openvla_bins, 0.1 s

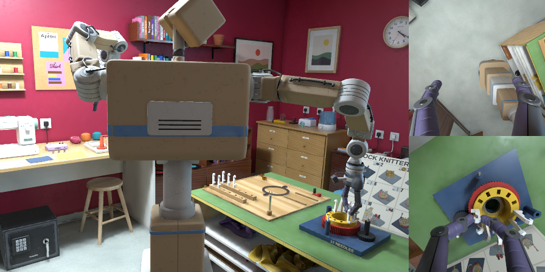R 532 273 1232, -3 98 20, -14 -20 97, 8, tips 0 -12 145, 0 13 146. L -421 -125 1527, -3 98 19, 99 0 12, 126, tips 0 75 146, 0 -74 147. Base. Camera 1380, 2 -98 -19

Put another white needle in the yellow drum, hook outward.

128 128 128 128 128 128 28 128 126 128 128 130 128 128 128 128 128 128 128 255 128 128 128 128 128 128 128 128 128
